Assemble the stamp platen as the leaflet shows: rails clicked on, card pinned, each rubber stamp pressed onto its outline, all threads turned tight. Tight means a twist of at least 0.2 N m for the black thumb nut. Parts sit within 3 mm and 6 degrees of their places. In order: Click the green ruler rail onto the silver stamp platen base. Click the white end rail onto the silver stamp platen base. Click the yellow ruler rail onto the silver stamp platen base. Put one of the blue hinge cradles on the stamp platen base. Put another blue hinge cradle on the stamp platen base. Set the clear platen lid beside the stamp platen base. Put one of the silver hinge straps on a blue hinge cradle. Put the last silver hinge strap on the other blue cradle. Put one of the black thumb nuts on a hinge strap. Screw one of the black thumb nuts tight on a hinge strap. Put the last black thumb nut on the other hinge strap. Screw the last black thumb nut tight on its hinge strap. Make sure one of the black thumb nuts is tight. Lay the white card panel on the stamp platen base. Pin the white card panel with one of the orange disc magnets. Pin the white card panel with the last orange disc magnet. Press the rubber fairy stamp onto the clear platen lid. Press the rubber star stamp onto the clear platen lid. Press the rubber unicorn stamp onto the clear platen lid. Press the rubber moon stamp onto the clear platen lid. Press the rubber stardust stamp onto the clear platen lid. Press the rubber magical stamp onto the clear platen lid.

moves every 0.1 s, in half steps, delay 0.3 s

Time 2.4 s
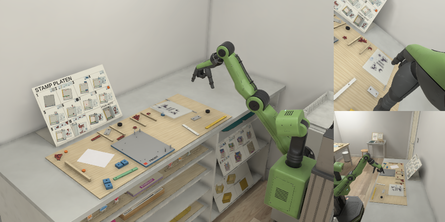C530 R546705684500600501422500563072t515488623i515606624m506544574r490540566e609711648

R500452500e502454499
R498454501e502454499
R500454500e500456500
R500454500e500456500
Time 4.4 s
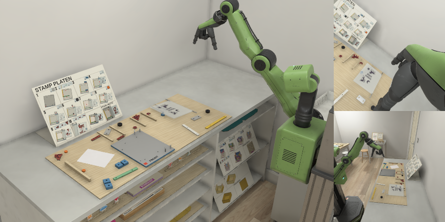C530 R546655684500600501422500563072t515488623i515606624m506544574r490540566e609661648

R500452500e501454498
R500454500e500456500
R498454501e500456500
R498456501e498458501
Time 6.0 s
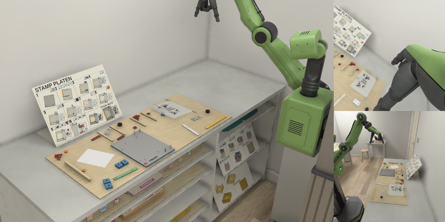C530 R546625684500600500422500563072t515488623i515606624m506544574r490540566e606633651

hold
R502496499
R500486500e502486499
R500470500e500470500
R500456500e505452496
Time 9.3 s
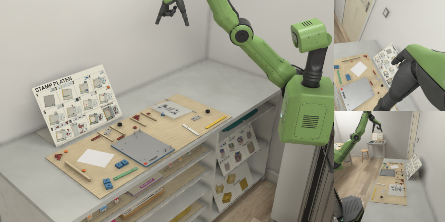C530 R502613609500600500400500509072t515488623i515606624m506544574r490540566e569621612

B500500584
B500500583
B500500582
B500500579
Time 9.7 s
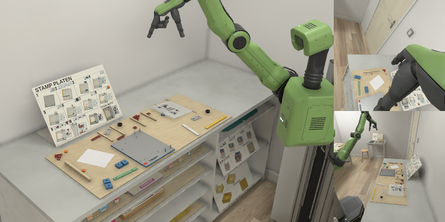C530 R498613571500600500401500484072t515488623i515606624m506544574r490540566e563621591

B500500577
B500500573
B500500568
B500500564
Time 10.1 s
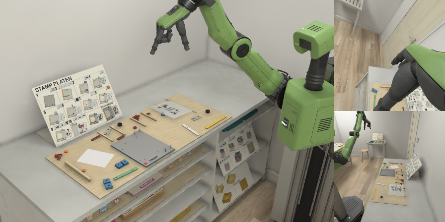C530 R504613535500600500408500460072t515488623i515606624m506544574r490540566e561621570

B500500559
B500500554
B500500548
R499500502 B500500542
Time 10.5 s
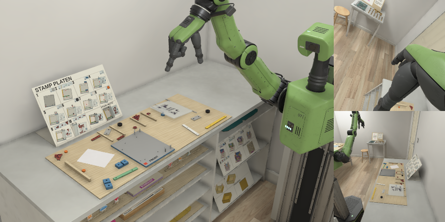C530 R515613506500600500418500443072t515488623i515606624m506544574r490540566e564621553

B500500535
B500500528
B500500521
B500500515
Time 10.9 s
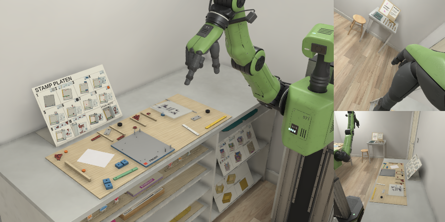C530 R527613487500600500428500431072t515488623i515606624m506544574r490540566e568621543

R499498502 B500500508
hold
hold
hold
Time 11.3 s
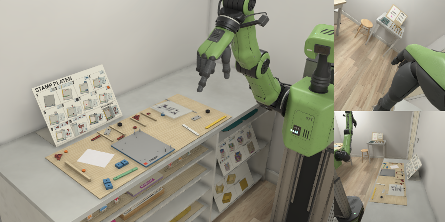C530 R531613482500600500431500427072t515488623i515606624m506544574r490540566e569621539

hold
R498502499t500501500i500499500
R481516499498506494500t500509502i500492502
R458536499497512490500t500513501i500488501
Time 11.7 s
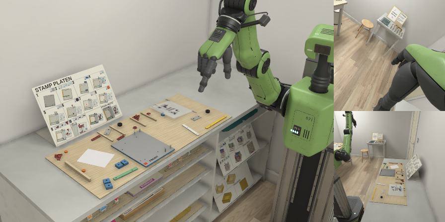C530 R531612482500600500431500427072t515488623i515606624m506544574r490540566e569621539

R437556497496516487500t500514499i500485496
R424570496495520483500t500511495i500488493
R417580500495524483500t500511488i501487483
R416586505495526483500t501511484i501489486
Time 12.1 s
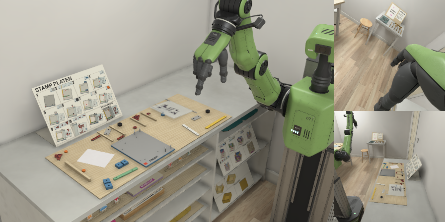C530 R525617482505600498427503432055t515499625i515594625m506544574r490540566e563626538

R418590510495528483500t501510487i501490491
R419594516496530485500t501512493i501490498
R424596519498528486500t501510498i501489500
R427598522498528486500t501511499i500495500
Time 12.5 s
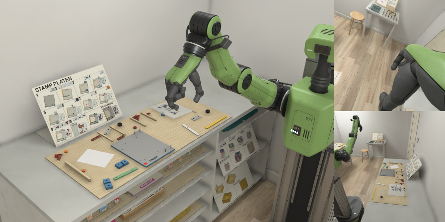C530 R508635482517598493416511446031t516514610i516577608m506544574r490540566e552639537

R431600529499530488500t500504500i499500500
R435600535501530487500t500501499i501494498m500500499r500500499
R438602538501530489500t499497500i500497500m500500501r500501500
R441602543502530491500t500501500m500500501r500501500
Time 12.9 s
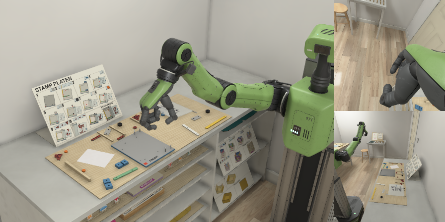C530 R492656486526596486408520465013t517527606i517567608m506544574r490540566e542655539

R447602548502528493500t501506498i501495498m500500499r500500499
R450600551504528493500t502515494i503486493m500500497r500500497
R455600556504530493500t500502500i500499500m500500501r500499500
R459598561505530495500t500496503i499507503m500500502
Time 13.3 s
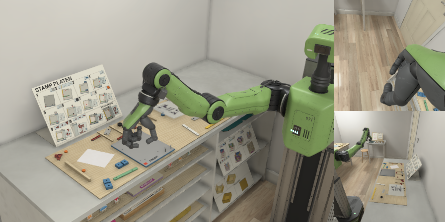C530 R479678494530594481405527487012t517527606i518564608m506543574r490541566e535672544

R462598565505530496500i498509504r500500502
R465596568506528498500
R471594575508528500500
R474592578508528500500
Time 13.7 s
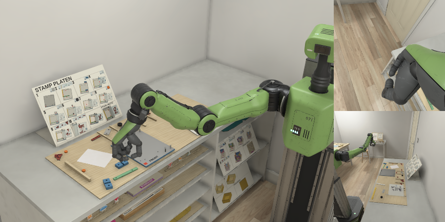C530 R469700507529593477406532509007t518531606i518562607m506543574r490540565e531687551

R477590581510528499500
R480586586511528501500
R485582589512528505500
R490578592512528505500
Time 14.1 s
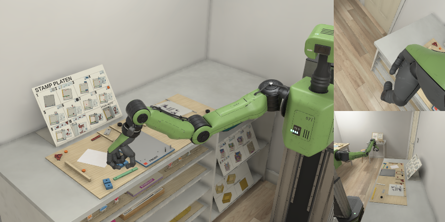C530 R462722525524594477411531534009t518529607i518564608m506544574r490540566e529702562

R493574595512526507500
R494570599514526506500
R500564604515524508500
R504560605515524510500
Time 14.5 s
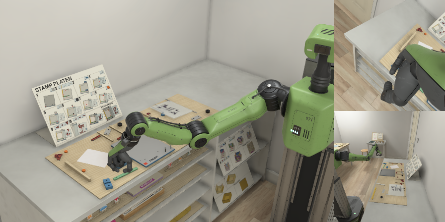C530 R459740545516597481419524554009t518529607i518564608m506544574r490540566e531715575

R508552604516522512500
R508544597516518512500
R510534582515514510500
R509522562510510507500
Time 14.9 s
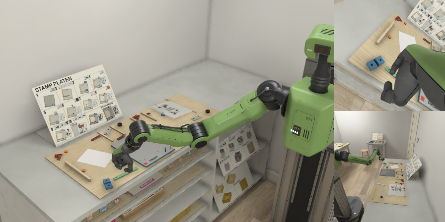C530 R459752565507599489428513568009t518529607i518564608m506544574r490540566e535725592

R505510534507506504500
R503502512502502501500
hold
hold
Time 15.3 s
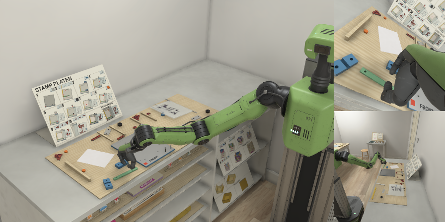C530 R460758581499600498434501575009t518529607i518564608m506544574r490540566e538728602

R495516497498500501500
R492532494495502504500
R492540494495502504500
R490536494495502504500
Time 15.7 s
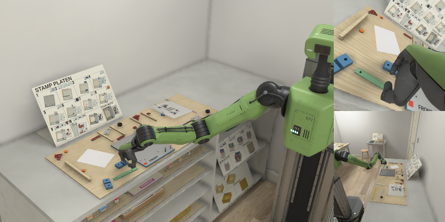C530 R460758581499600499435500576009t518529607i518564608m506544574r490540566e538729602

R495526495
R499518498499500502500
R500514500499500502500
R500512500
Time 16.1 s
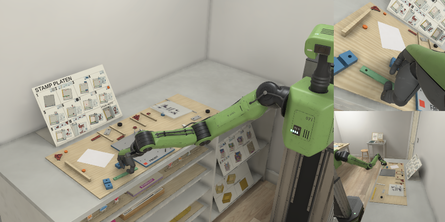C530 R458766580497600495436502576009t518529607i518564608m506544574r490540566e539730601

R500512500
R500510500
hold
hold
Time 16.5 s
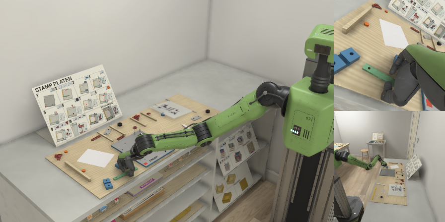C530 R458769580496600494436502576009t518529607i518564608m506544574r490540566e540731602

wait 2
Rt500505500i501496501
hold
Ri500495500
Rt500502500i500494500
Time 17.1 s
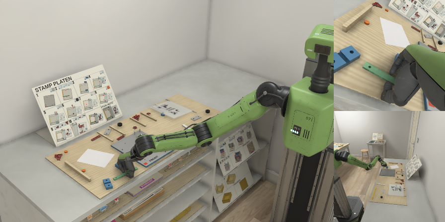C530 R458770580496600494436502576008t518530607i518564608m506544574r490540566e540731602

R501502496i500497500
Rt500499499i500498499m500500499
R501504498500500500500t500501497i501496497m500500497r500500498
Rt500503497i501495497r500500497
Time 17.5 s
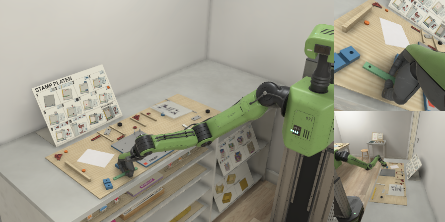C530 R458770580496600494436502576003t518534607i518560609m506543574r490540566e540731602

Ri501496498m500500497r500500497
Rt500504499i501495499m500500497r500500497
Ri501495498m500500497r500500497
R500502500m500500497r500500497
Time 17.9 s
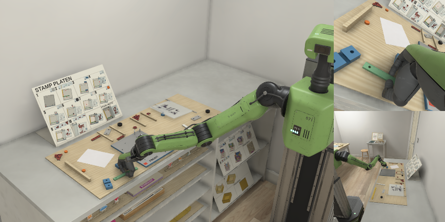C530 R458770580495600493436502576002t518534605i518559607m506544571r490540563e540732602

Rt501505498i501494498m500500497r500501497
R500500500
R500494500t500505498m500500497r500501497e500492500
R500484500e500482500
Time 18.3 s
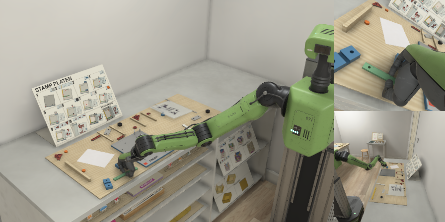C530 R458770580495600494436502576002t518534606i519559608m506544567r490541559e540732602

R500474500e500472500
R500464500m500501498r500501499e500466500
R500456500e500460500
R500450500e498456501
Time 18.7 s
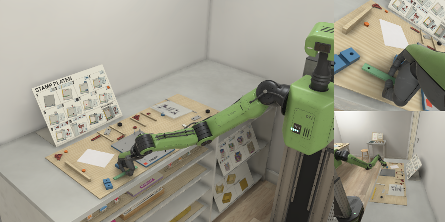C530 R458767580496600494436502576002t518534606i519558608m506544564r490542557e540728602

R500446500e498454501
R500450500e498456501
R500456500e500458500
R500458500e500458500
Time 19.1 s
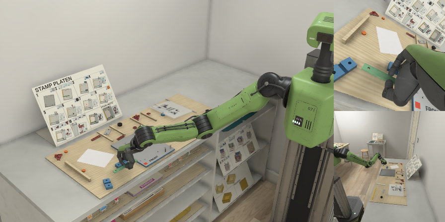C530 R458757580495600494436502576003t518534606i519558608m506545563r490543556e540719602

R502458499e500458500
R502458499e500458500
R502456499e500458500
R500458500e500458500
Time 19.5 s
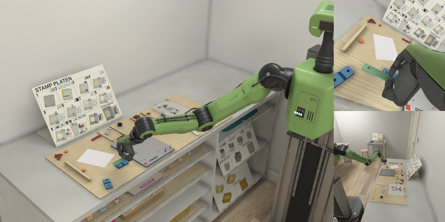C530 R458746580495600494436502576003t518534606i519558608m506545563r490543556e540709602

R500458500e500458500
R500456500e500458500
R500458500e500458500
R500458500e500458500
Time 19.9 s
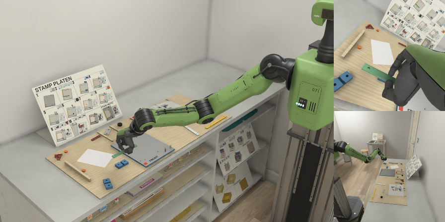C530 R458738580496600494436502576003t518534606i519558608m506545563r490543556e540700602

R500456500e501458502
R502458499e501458502
R502456501e501458502
R500456500e500458500
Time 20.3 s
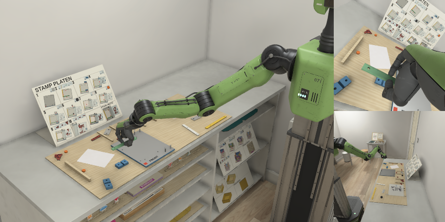C530 R458728580495600494436502576003t518534606i519558608m506545563r490543556e540691602

R500458500e500458500
R500460500t501505498i500494496e500458500
R500458500e500458500
R500456500e500458500
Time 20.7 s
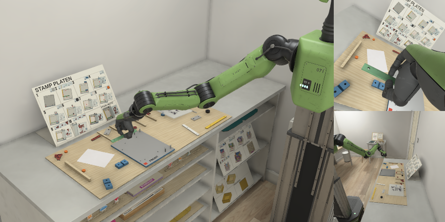C530 R458719580495600494436502576003t518534606i519558608m506545563r490543556e540681602

R502456499e500458500
R502458499e501458502
R500464500e502460499
R500472500e502464499
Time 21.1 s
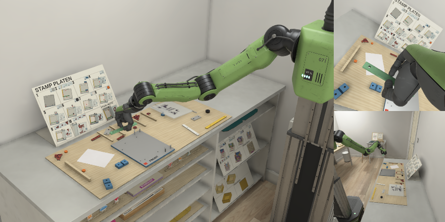C530 R458710580495600494436502576003t518533606i518558608m506545563r490543556e540672602

R500482500e502476499
R500490500e500488500
hold
hold
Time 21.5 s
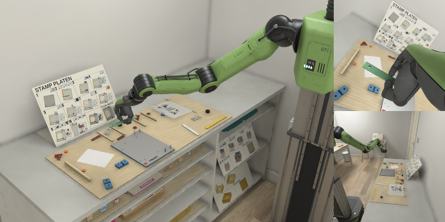C530 R458704580496600494435502576003t518533606i518558608m506545563r490543556e540665602

R500500500
R504516507501500502500
R509536518503500503500
R514554529503500503500
R518568536503500503500
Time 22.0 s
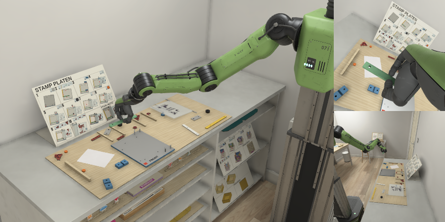C530 R458705581495600494436502576003t518533606i518558608m506545563r490543556e541665602

R526578543504500505500
R532580547504498505500
R535580551
R538578554503498503500
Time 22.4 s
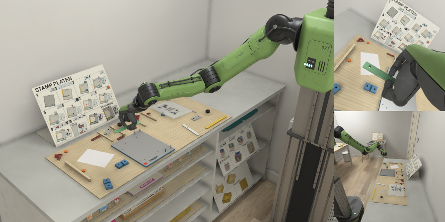C530 R463721590492600496435497576003t518533606i518558608m506545563r490543556e547669609

R540576555
R545572556501498502500
R547568557
R550564559500498500500
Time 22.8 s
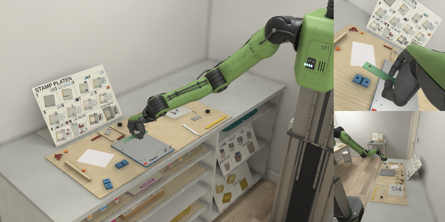C530 R471738602490599498434495575003t518533606i518558608m506545563r490543556e555673618

R551560558500498500500
R551554556498498501500
R542542546498498501500
R532530535
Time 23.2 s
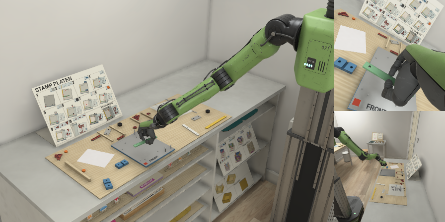C530 R481751613490599498433495574003t518533606i518558608m506545563r490543556e564675628

R517514516
R505504503
hold
hold
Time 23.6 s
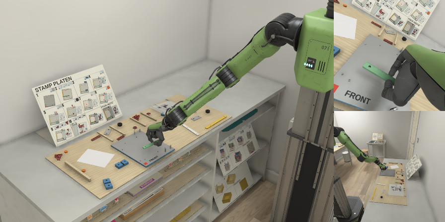C530 R488757621490599497432495574003t518533606i518558608m506545563r490543556e568675633

R502500499
B500500502
B500500509
B500500518
B500500522
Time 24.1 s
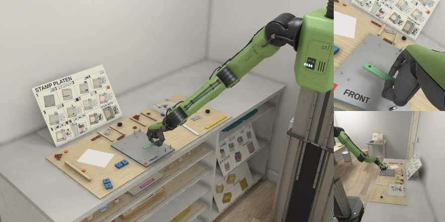C530 R488757621490599497433496574003t518533606i518558608m506545563r490543556e568675633

B500500514
hold
hold
R501512502499498498500 B500500500
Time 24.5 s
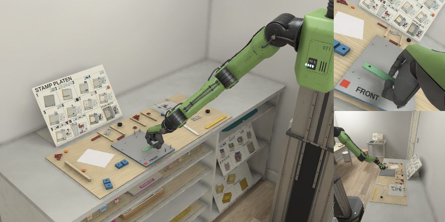C530 R486757613490599496429496570003t518533606i518558608m506545563r490543556e566675629

R500526500499496496500
R499530498500496494500
R499528498500496494500
R500522500
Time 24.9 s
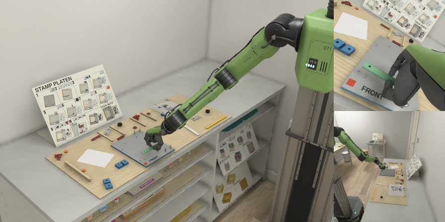C530 R486760612492600496428497569003t518533606i518558608m506545563r490543556e565676627

R501514502499498498500
hold
hold
hold
